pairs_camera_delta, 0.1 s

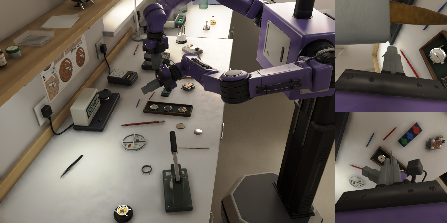R -48 -188 1312, 0 83 56, 79 -35 51, 2. L -91 -87 1272, -87 49 3, 41 70 58, 0. Base. Camera 1674, -4 -81 -58

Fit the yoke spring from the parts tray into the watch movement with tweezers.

R: position x=+0 y=+0 z=+0 rotation rx=+0.1 ry=-0.1 rz=+0.0 grip=+1 | L: position x=+1 y=+0 z=-1 rotation rx=+0.1 ry=+0.0 rz=+0.1 | base forward=-35 left=+2 turn_left=-6.3
